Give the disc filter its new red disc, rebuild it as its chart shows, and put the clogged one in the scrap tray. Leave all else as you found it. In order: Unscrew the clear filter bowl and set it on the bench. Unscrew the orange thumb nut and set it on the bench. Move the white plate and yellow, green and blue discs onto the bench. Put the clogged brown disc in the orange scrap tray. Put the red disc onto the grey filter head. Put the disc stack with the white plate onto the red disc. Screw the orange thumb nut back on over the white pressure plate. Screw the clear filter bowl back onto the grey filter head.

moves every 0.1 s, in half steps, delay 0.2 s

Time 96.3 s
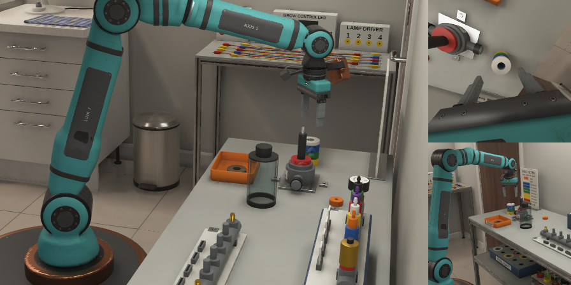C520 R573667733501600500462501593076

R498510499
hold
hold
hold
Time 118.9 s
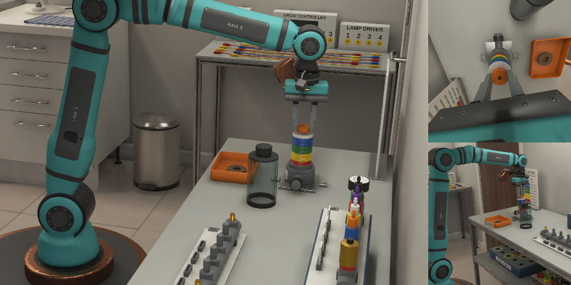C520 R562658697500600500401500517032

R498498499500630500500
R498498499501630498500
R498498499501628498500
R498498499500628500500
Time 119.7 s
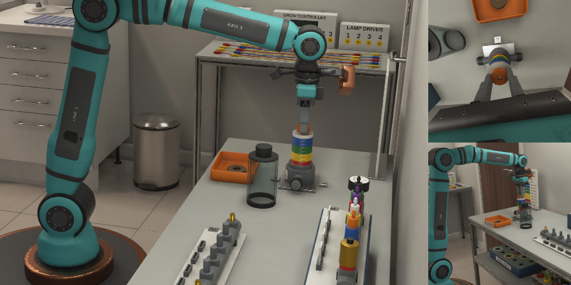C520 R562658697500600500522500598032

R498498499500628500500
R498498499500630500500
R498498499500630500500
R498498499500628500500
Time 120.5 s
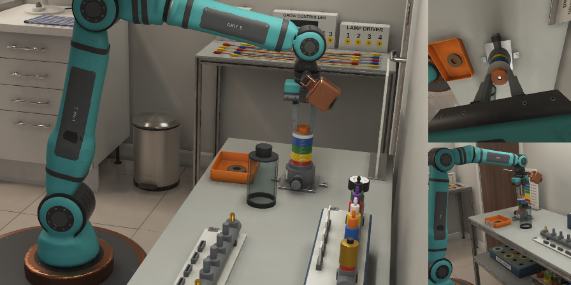C520 R562658697500600500597500474032

R498498499500628500500
R498498499500622500500
R498498499500584500500
R498496499500542500500
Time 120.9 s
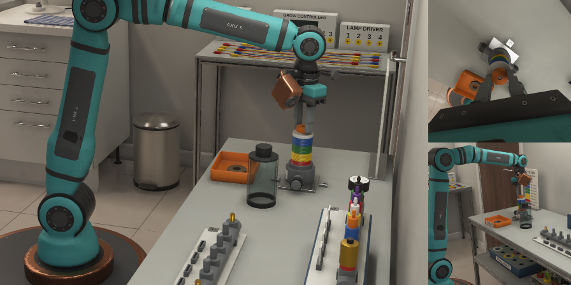C520 R562658697500600500548500412032

hold
hold
hold
R498496499500500500514
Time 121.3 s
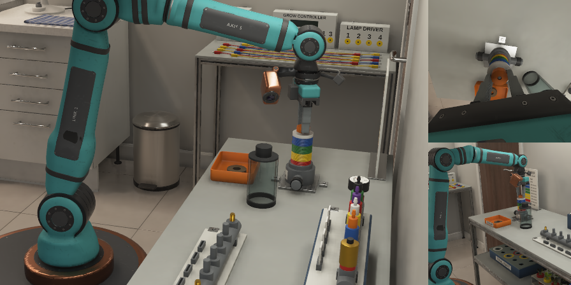C520 R562658697500600500512500401032

hold
hold
hold
R498498499500492500500
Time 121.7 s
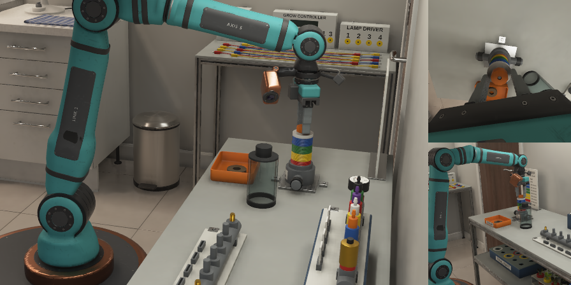C520 R562658697500600500512500401046

R498498499500456500500
R498498499500414500500
R497498501500384500500
R497498501500376500500
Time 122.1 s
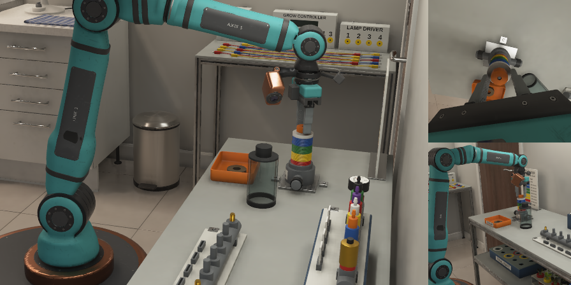C520 R562658697500600500527500404046

R498498499500374500500
R498498499501374498500
R498498499501372498500
R496496498501374498500
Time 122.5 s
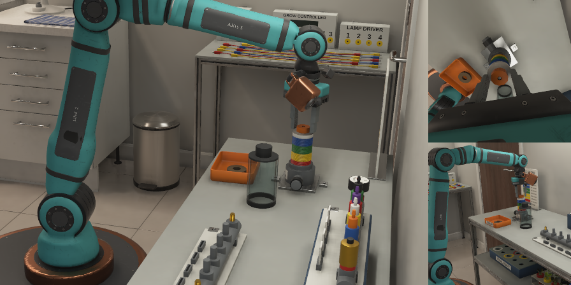C520 R562658697499600500587501450046

R496496498498374499500
R498496499498374499500
R497498501501374498500
R498498499501374498500
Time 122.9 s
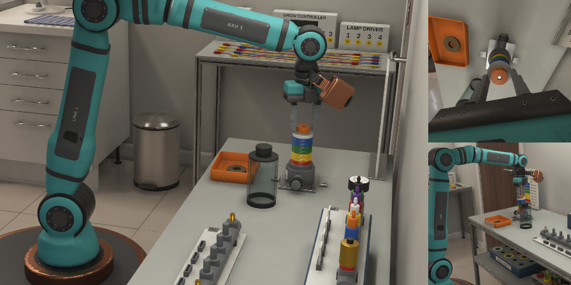C520 R562658697499600500596501527046

R496498498501374498500
R498496499500374500500
R498498499500374500500
R498498499500374500500
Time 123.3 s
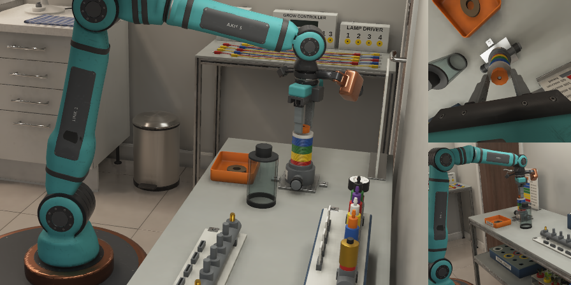C520 R562658697500600500548500588046

R498498499500374500500
R498496499500374500500
R498496499502372501500
R498498499502372501500
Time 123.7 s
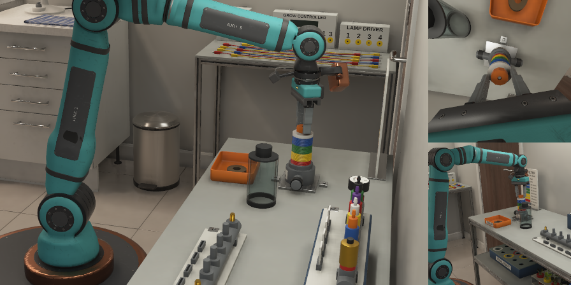C520 R562658697500600499471501596046

R496498498500374500500
R498498499500374500500
R497496501500374500500
R498496499500374500500
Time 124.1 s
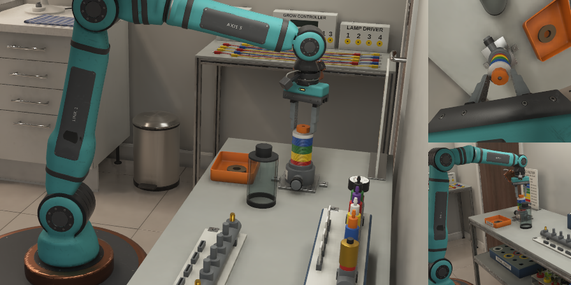C520 R562659697500600500411501546046

R498498499500374500500
R498498499499374502500
R498498499499374502500
R497498501500382500500
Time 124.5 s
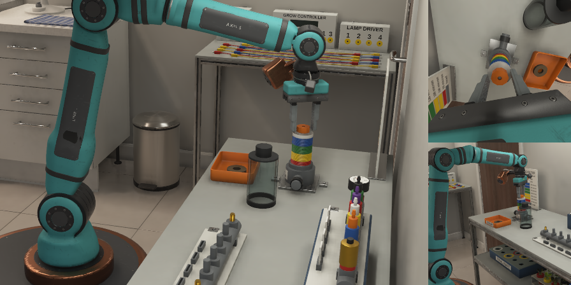C520 R562658697501600500405501469046

R496496500500418500500
hold
R498496499
R498498499500498500500
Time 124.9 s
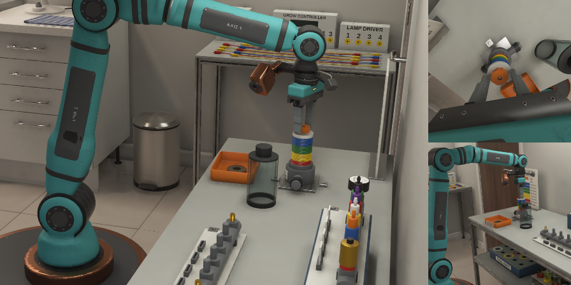C520 R562658697500600501443500418046

hold
hold
R498498499500500500460
R498498499500500500460
R498498499500500500464
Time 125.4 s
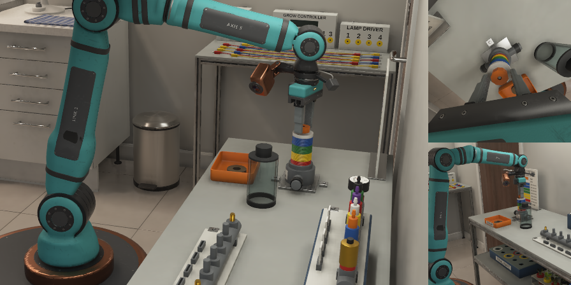C520 R562658697500600500444500417046

hold
R498498499500508500500
R498498499500544500500
R498498499500586500500
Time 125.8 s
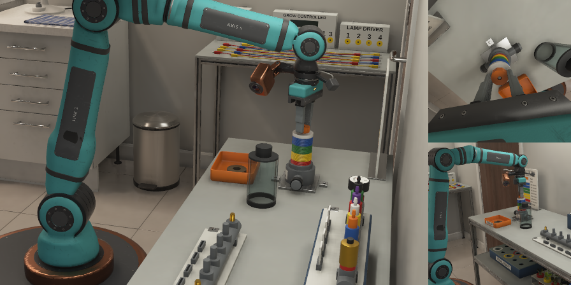C520 R562658697500600500445500417032

R498498499500616500500
R498498499500624500500
R498498499500626500500
R498498499500626500500
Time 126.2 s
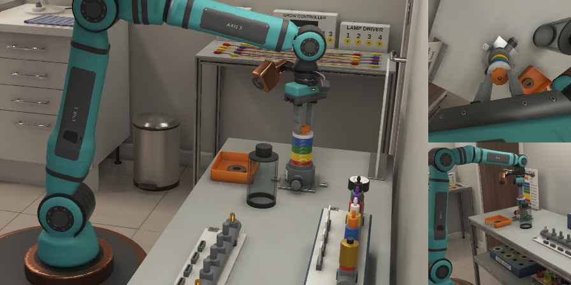C520 R562658697500600500415500448032

R498498499500626500500
R498498499500626500500
R498498499500626500500
R498498499500628500500
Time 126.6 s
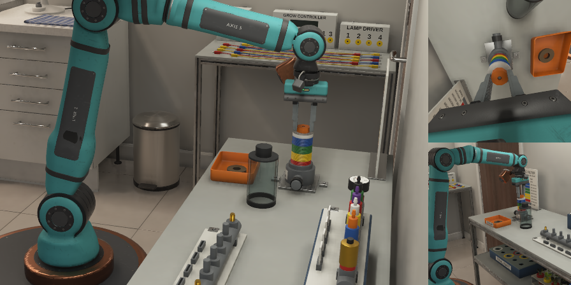C520 R562658697500600500403500524032

R498498499500628500500
R498498499500626500500
R498498499500626500500
R498498499500626500500
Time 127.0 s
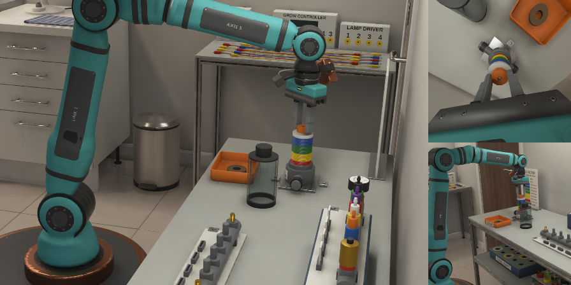C520 R562659697500600500450500586032

R498498499500626500500
R498498499500626500500
R498498499500626500500
R498498499501626498500
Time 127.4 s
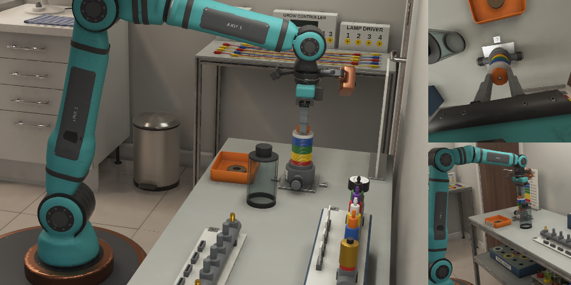C520 R562659697500600499526501597032

R498498499501626498500
R498498499501628498500
R498498499501628498500
R498498499501626498500
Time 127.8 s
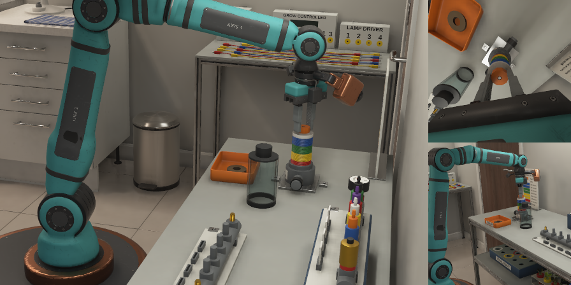C520 R562659697500600500587501549032

R498498499501626498500
R498498499501626498500
R498498499500626500500
R498498499500626500500
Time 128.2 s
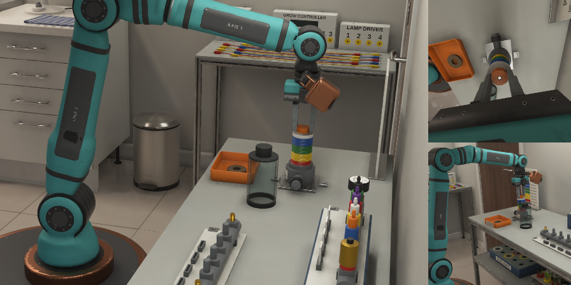C520 R562659697500600500596500472032

R498498499500626500500
R498498499500620500500
R498498499500584500500
hold
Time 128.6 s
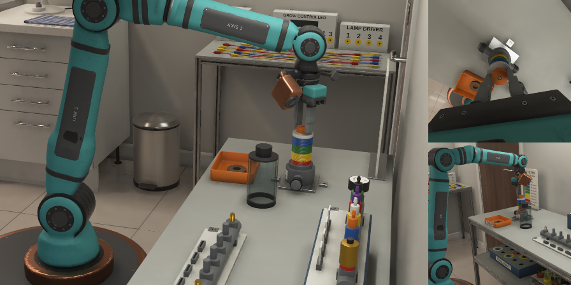C520 R562659697500600500548500412032

hold
hold
hold
R498498499500500500514
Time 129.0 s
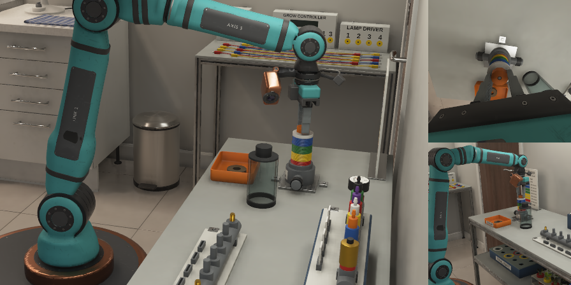C520 R562659697500600500513500401032

hold
hold
hold
R498496499500476500500
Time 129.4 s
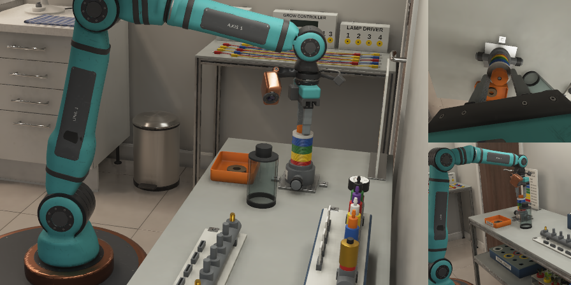C520 R562659697500600500513500401046

R498496499500434500500
R498496499501398498500
R497498501501380498500
R496498500501376498500
R498498499498376499500
